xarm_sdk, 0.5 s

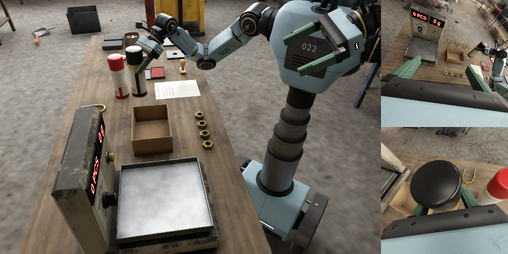R 368 -560 206, 77 -17 -62, -23 -97 -2, 66. L 393 35 433, 48 -72 -51, -76 -62 16, 110. Camera 1009 189 705, -62 -46 -64, -60 80 0
right.set_servo_cartesian([367.7, -559.5, 206.0, -178.5, -52.0, -14.4])
right.set_gripper_position(507)
left.set_servo_cartesian([392.8, 35.2, 432.8, 162.7, -57.7, -36.0])
left.set_gripper_position(850)

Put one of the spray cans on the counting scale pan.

right.set_servo_cartesian([395.5, -517.7, 242.3, -179.3, -51.8, -12.4])
right.set_gripper_position(462)
left.set_servo_cartesian([392.7, 35.4, 432.9, 162.7, -57.7, -36.0])
